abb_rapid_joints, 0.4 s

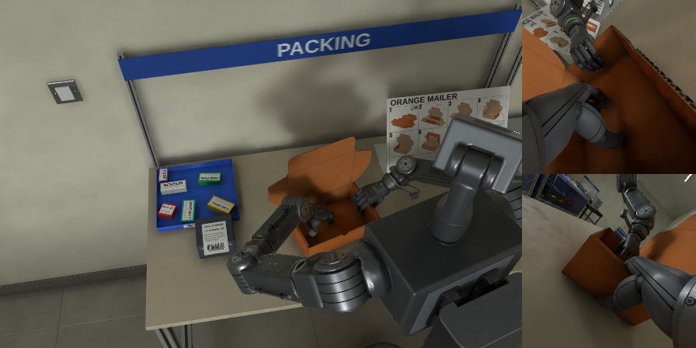R joints 33 42 -59 76 116 -54 -93, 452 -137 22, 3 33 -95, 1 95 33, 12, tips 12 27 104, 18 52 103, 3 50 106, -11 52 102, -24 71 90. L joints 45 29 -77 83 73 -43 -35, 462 24 14, 1 0 -100, -20 98 0, 57, tips 12 -7 104, 18 -76 105, 3 -76 105, -11 -75 102, -23 -76 91. Torso joints 832. Base. Camera -295 492 1327, 61 -22 -76, -40 -92 -5
T_ROB_R: MoveAbsJ [32.7,41.7,-58.7,75.7,115.6,-53.6,-92.7], vmax, fine, tool0;
T_ROB_R: g_MoveTo 11.7;
T_ROB_R: Set_thumb [12.2,26.7,104.2];
T_ROB_R: Set_index [17.7,51.8,103.3];
T_ROB_R: Set_middle [3.2,50.2,105.7];
T_ROB_R: Set_ring [-10.9,52.1,101.7];
T_ROB_R: Set_little [-24.3,71.1,90.3];
T_ROB_L: MoveAbsJ [45.2,28.9,-77.0,83.1,72.9,-42.9,-34.8], vmax, fine, tool0;
T_ROB_L: g_MoveTo 56.7;
T_ROB_L: Set_thumb [11.8,-6.8,104.1];
T_ROB_L: Set_index [18.3,-76.1,105.4];
T_ROB_L: Set_middle [3.5,-76.2,104.7];
T_ROB_L: Set_ring [-10.6,-74.6,102.0];
T_ROB_L: Set_little [-23.2,-75.9,91.4];
Set_torso [832.3];
Set_base [0.0,0.0,0.0];

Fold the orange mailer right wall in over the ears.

T_ROB_R: MoveAbsJ [34.9,44.6,-60.3,81.6,111.9,-52.5,-84.3], vmax, fine, tool0;
T_ROB_R: g_MoveTo 34.8;
T_ROB_R: Set_thumb [12.7,17.3,104.2];
T_ROB_R: Set_index [17.6,67.0,104.6];
T_ROB_R: Set_middle [3.1,62.0,104.8];
T_ROB_R: Set_ring [-10.9,62.1,101.7];
T_ROB_R: Set_little [-23.4,77.9,90.8];
T_ROB_L: MoveAbsJ [44.4,28.4,-77.2,81.2,73.9,-42.2,-36.8], vmax, fine, tool0;
T_ROB_L: g_MoveTo 56.0;
T_ROB_L: Set_thumb [12.3,-5.3,104.9];
T_ROB_L: Set_index [18.0,-74.3,105.6];
T_ROB_L: Set_middle [3.8,-73.1,105.5];
T_ROB_L: Set_ring [-10.6,-74.8,102.0];
T_ROB_L: Set_little [-23.1,-76.0,91.8];
Set_torso [831.4];
Set_base [0.0,-0.1,0.0];
